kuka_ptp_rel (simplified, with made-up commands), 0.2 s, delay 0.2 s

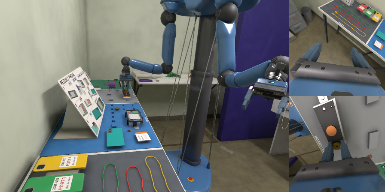R joints 39 -8 112 0 -103 87, 314 -408 51, 0 0 -100, 80 -59 0, 25. L joints 61 10 108 40 -87 132, 441 576 223, 76 5 -64, 7 -100 0, 94. Torso joints 789. Base. Camera 1156 746 438, -64 -71 -29, -75 66 4

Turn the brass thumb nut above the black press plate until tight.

R: PTP_REL {A1 -0.01, A2 0.00, A3 -0.01, A4 -0.04, A5 -0.06, A6 22.49}
R: GRIP(0.4)
